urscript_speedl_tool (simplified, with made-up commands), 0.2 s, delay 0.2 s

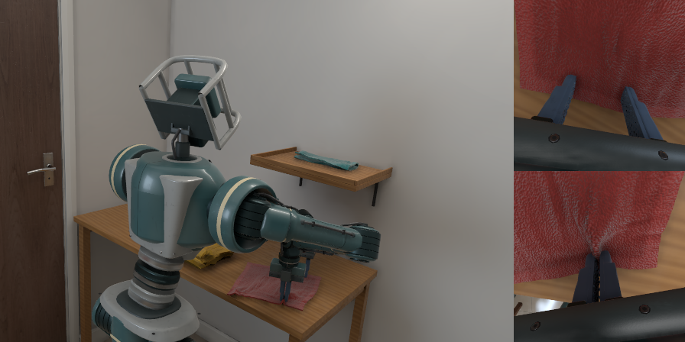R 152 731 1253, -2 100 -1, 98 1 -22, 4. L 214 735 1447, 0 100 0, -95 -1 30, 55. Base. Camera 754, 2 24 97, 100 -8 0

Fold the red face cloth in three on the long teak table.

right: speedl(in_tool([0.000, 0.000, 0.000, 0.00, 0.00, 0.00]), a=5)
right: rq_move(255)
left: speedl(in_tool([0.001, 0.000, 0.015, 0.00, 0.00, 0.00]), a=5)
left: rq_move(128)
set_base([0.000, 0.000, 0.00])
